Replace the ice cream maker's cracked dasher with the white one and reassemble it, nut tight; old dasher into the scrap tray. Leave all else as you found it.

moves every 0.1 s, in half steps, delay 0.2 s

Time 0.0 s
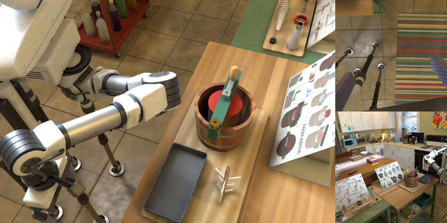C554 R433681318500600500483500401110e491655378

hold
R500496500
R500486500e500486500
R500470500e500470500
R500454500e500456500
R500446500e498450500
R500446500e498450500
R500452500e498454500
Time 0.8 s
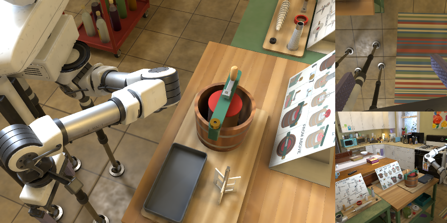C554 R433675318500600500483500401110e491650378

R500460500e500458500
R500458500e500458500
R500456500e500456500
R500458500e500458500
R500460500e500458500
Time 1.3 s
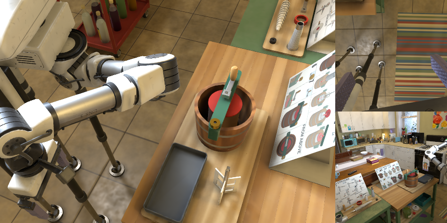C554 R433663318500600500483500401110e491638378

R500460500e500460500
R500460500e500460500
R500466500e502464500
R500478500e504472499
hold
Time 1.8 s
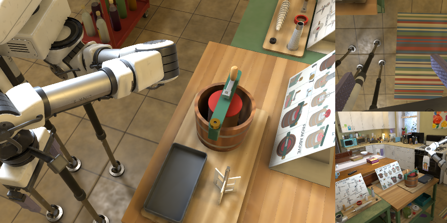C554 R433653318500600500483500401110e491628378

hold
hold
hold
hold
R523504518500492500496
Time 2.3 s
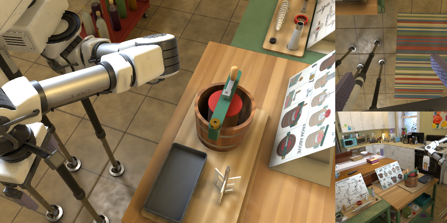C554 R433650318500600500483500401110e491624378

R547510539500484500491
R572514557500474500500
R582516565500470500486
R587518571500468500500e538494619
R587518573500470500481e531492627
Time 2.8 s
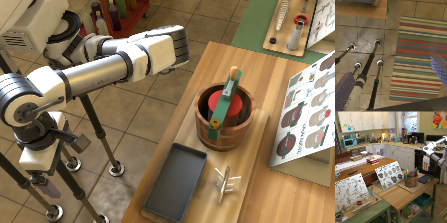C554 R443652326500600500496500400110e497626387

R589518572502470500500e524502620
R587518571502468500490e520518610
R589520570502468500500e504500621
R589518570500468500495e496498620
R589516572500470500500
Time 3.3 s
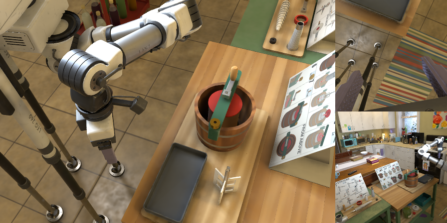C554 R465657344500600500523500403086e505628416

R589518570500470500494
R589520570502468500500e475498604
R587520571502468500495e468492601
R587516571500468498500
R589518570500468498495
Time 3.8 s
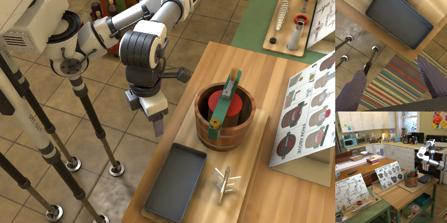C554 R487662362500600500548501413070e503630444

R591522570500468500500e467506572
R589522570500470500494e459490568
R587522571500470500500e463494559
R587522571502468498495e475512547
R587526571502468500500e482520539
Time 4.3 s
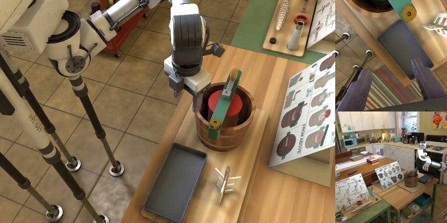C554 R509667379500600500570500429059e495631464

R586528569500468500495e483520533
R584532569500468498500
R580536566500470498497
R563538552502476498500
R544536535502482500500
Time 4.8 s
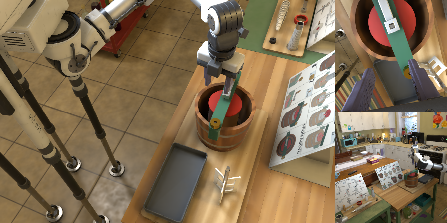C554 R530674397500600500587500451046e490635474

R521524515500490500500
R507510505
hold
hold
hold
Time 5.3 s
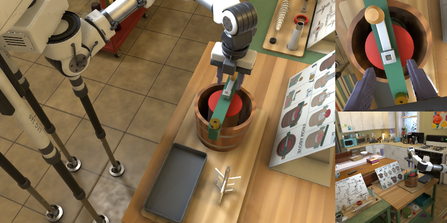C554 R538680403500600500592500461046e489639476

hold
R500518500502498500500
R498538502502496500500
R497550505
R497548505500498500500
R498542502
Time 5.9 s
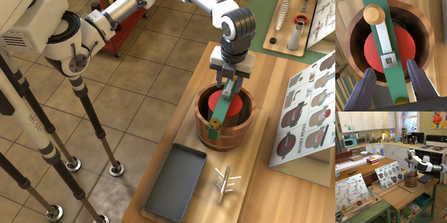C554 R538685404500600501592500462046e489640477

R500532502
R500518500
R500506500
hold
R500500500500500500460
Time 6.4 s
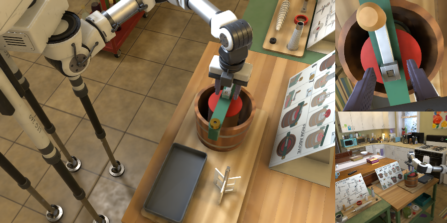C554 R538693404500600501593500462046e489644478

R500500500500500500460
R500500500500500500460
hold
R500500500500500500466
hold
hold
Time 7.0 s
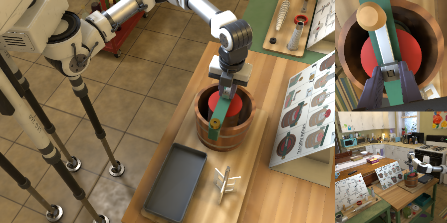C554 R538693404500600501593500462022e489644478

hold
R500486500
R500470500
R500460500
R500464500
R500478500
hold
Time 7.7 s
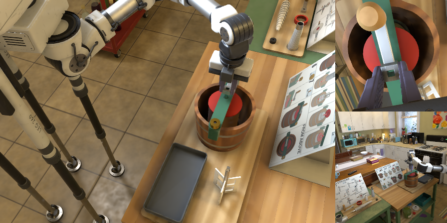C554 R538687404500600501593500462022e489642478

hold
hold
R493496532500508498500
R485492565502516498500
R476502597502524500500
R471518606502528500500e426508569
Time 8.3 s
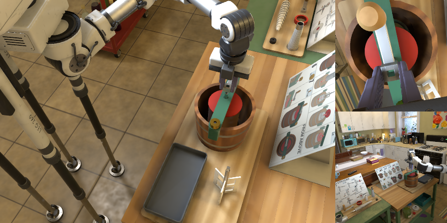C554 R537685405500600501592500461022e487641479

R473544604502530500500e418504568
R475564595504530499500
R476582589504530499500
R480588584502530498500
R479590583502528498500
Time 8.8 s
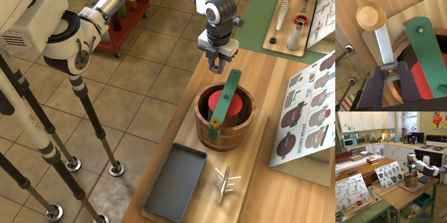C554 R531692430502600502580500440022e470643495

R479588581502528498500
R479590579504530497500
R483590578502530498500
R483598568502530498500
R487604555502530498500
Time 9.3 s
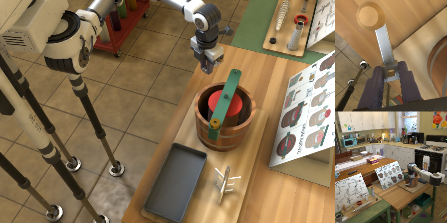C554 R526714451504600502562499422022e453657506

R489604534504528497500
R495594519502524498500
R499572508502514498500
R501548504500506500500e498528498
R500522500
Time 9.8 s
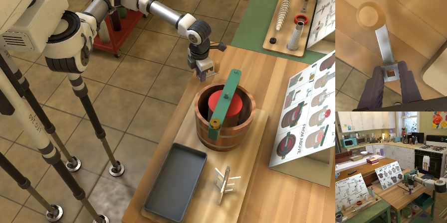C554 R523740463506600502541500409022e444668508

R500506498500500500500
R500500500
hold
hold
R500500500500500500524
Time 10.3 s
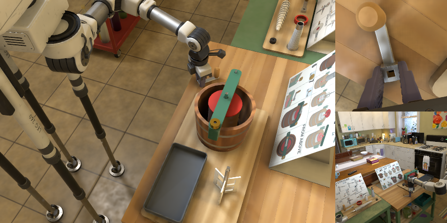C554 R523746463507600502539500408022e444672508

hold
hold
hold
hold
hold
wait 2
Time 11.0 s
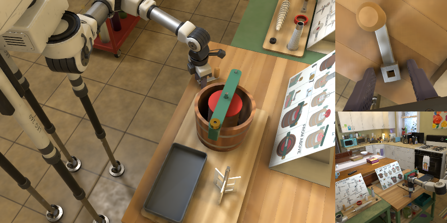C554 R523746463507600502539500408046e444672508

R500468500500504500500
R500432498500510500500
R501400494500520502500
R500388486498528502500e504444501
R502382477498532502500
R501384467500534502500
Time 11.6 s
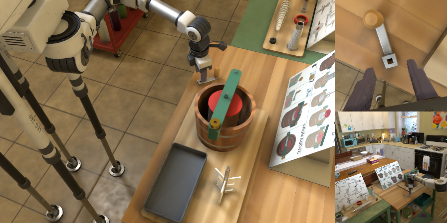C554 R523732462506600502530500405046e443665509

R502390453500534502500
R502396439500534502500
R504406426498532502500
R506416414501532504503
R506430402501532504500
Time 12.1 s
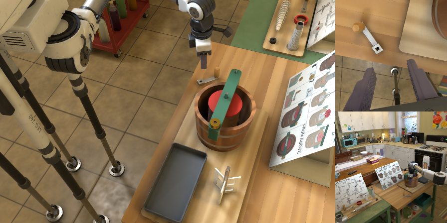C554 R523704451505600500501500400046e448651507

R505442394500532502500
R506456388498534502500
R505466384500534502500
R507474381500532502500
R506480379500532502500
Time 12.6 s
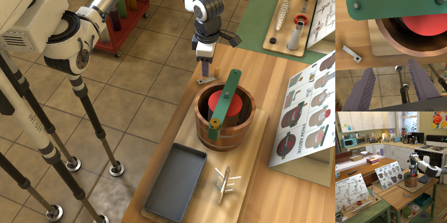C554 R525688426503600499473500404049e465641498

R506484379500532502500
R506488379500534502500
R506492379500532502500
R507500385500532500500
R505514408500526500500
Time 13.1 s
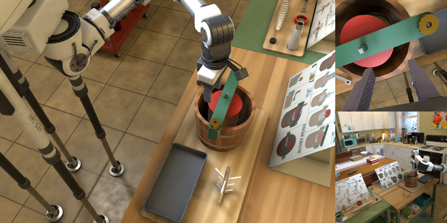C554 R526684396501600500447500415049e486637479

R504524437500520500500
R501520469
R500508490
hold
R500500500500502500500
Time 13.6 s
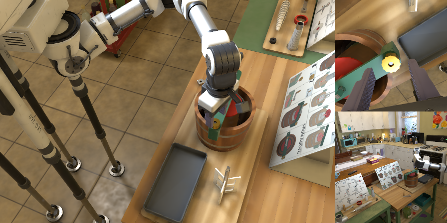C554 R527687378500600501433500425049e498638463

hold
hold
hold
R500504502498512500500
R500510502498524500500
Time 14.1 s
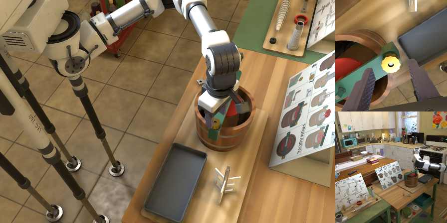C554 R527687378500600500433500426049e498639463

R500516502500532500500
R500520502500532500500
R498526500500524500500
R500530502500514498500
R500520500500506498500
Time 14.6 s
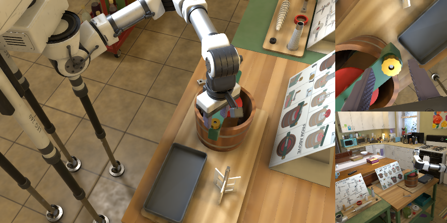C554 R527691379500600500418500442049e498642463

R500508500
hold
R500500500500500500460
R500500500500500500460
R500500500500500500460
R500500500500500500460
